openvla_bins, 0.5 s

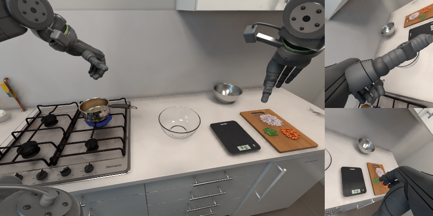R 260 -45 360, 0 82 57, 57 -47 67, 81, tips 13 -10 103, 18 89 104, 3 90 105, -11 90 102, -24 88 86. L -193 -88 438, 0 82 57, -57 47 -67, 8, tips 102 -12 41, 16 -31 92, 5 -34 94, -9 -34 91, -22 -38 86. Camera 569, 0 -82 -57

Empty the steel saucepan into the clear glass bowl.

128 128 128 128 128 128 255 128 128 128 128 128 128 128 128 128 128 128 128 128 128 128 126 131 153 136 121 123 14 128 128 128 128 128 128 128 128 128 128 128 128 128 128 128
